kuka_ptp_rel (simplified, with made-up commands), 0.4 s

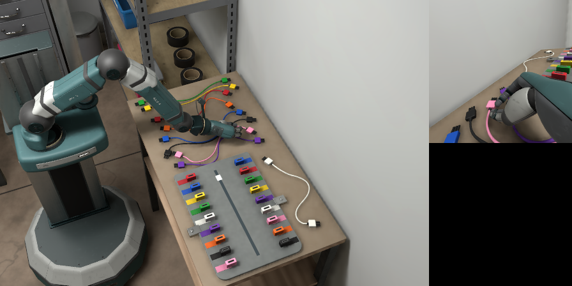R joints -75 50 102 -36 68, 199 682 42, -38 74 -55, 89 46 0, 2, tips 15 34 124, 16 57 126, 6 44 74. Torso joints 563. Base. Camera 1331 117 1434, -60 25 -76, 39 92 0

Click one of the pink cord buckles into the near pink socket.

PTP_REL {A1 -0.91, A2 0.61, A3 -1.05, A4 0.46, A5 0.19}
GRIP(0.0)
SET_thumb({thumb_x 0.6, thumb_y 11.7, thumb_z -3.3})
SET_index({index_x 1.4, index_y -10.9, index_z -4.0})
SET_middle({middle_x 0.1, middle_y -0.2, middle_z -4.1})
